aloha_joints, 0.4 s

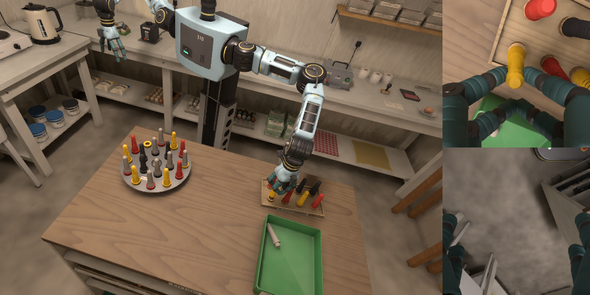R joints 28 120 -24 135 114 -77 -61, 310 -358 268, 0 0 -100, 0 100 0, 112, tips 19 -66 131, 19 66 131, -19 66 131, -19 -66 131. L joints 81 108 -100 89 -87 72 124, 278 630 110, 0 0 -100, -81 59 0, 10, tips 19 12 129, 19 -14 130, -19 -5 128, -19 5 127. Torso joints 793. Base. Camera 892 738 829, -60 -39 -70, -64 76 13
[1.416, 1.877, -1.742, 1.548, -1.512, 1.255, 2.164, 0.09, 0.019, 0.012, 0.129, 0.019, -0.014, 0.130, -0.019, -0.005, 0.128, -0.019, 0.005, 0.127, 0.486, 2.087, -0.413, 2.349, 1.989, -1.348, -1.070, 1.00, 0.019, -0.066, 0.131, 0.019, 0.066, 0.131, -0.019, 0.066, 0.131, -0.019, -0.066, 0.131, 0.793, 0.000, 0.000, 0.000]

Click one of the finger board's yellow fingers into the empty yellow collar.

[1.462, 1.905, -1.613, 1.861, -1.577, 1.423, 2.369, 0.00, 0.019, -0.012, 0.116, 0.019, 0.022, 0.105, -0.019, 0.024, 0.106, -0.019, -0.023, 0.106, 0.486, 2.087, -0.413, 2.348, 1.989, -1.348, -1.070, 1.00, 0.019, -0.066, 0.131, 0.019, 0.066, 0.131, -0.019, 0.066, 0.131, -0.019, -0.066, 0.131, 0.793, 0.000, 0.000, 0.000]
